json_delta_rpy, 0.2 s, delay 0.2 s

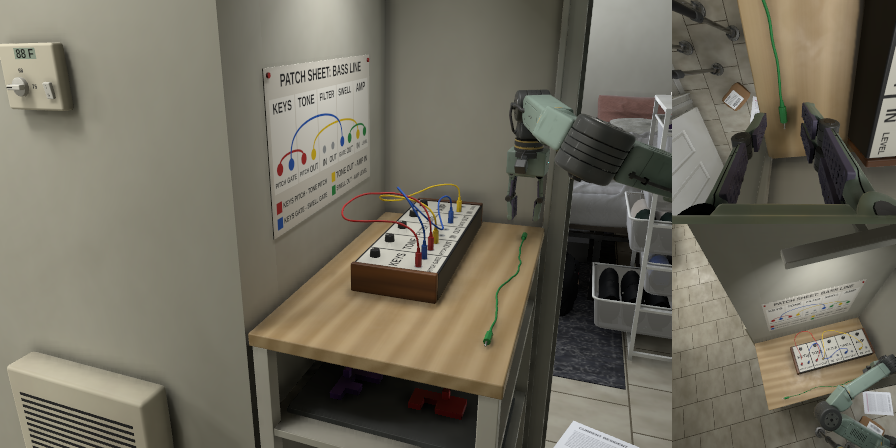R 549 163 74, 2 -3 -100, 83 56 0, 41. Base. Camera -404 1111 484, 85 -41 -32, -44 -90 -3

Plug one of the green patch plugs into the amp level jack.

{"arm": {"rotation": {"roll": -0.1, "pitch": 0.2, "yaw": 0.3}}}
